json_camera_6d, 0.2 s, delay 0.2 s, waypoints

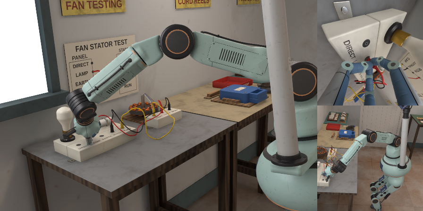R -257 114 1268, -8 47 88, -16 -88 46, 0, tips 0 -1 139, 9 3 144, -10 3 144. Base. Camera 517, -5 -96 -28
{"arm": {"position": [-0.257, 0.114, 1.268], "rotation": [-0.985, 0.103, -0.140, -0.156, -0.876, 0.457], "gripper": 0.000, "thumb": [0.000, -0.001, 0.139], "index": [0.009, 0.003, 0.144], "middle": [-0.010, 0.003, 0.144]}, "base": [0.000, 0.000, 0.000]}

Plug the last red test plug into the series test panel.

{"arm": {"position": [-0.258, 0.115, 1.269], "rotation": [-0.986, 0.099, -0.133, -0.149, -0.879, 0.453], "gripper": 0.002, "thumb": [0.000, -0.002, 0.138], "index": [-0.005, -0.003, 0.132], "middle": [0.006, -0.003, 0.132]}, "base": [0.000, 0.000, 0.000]}
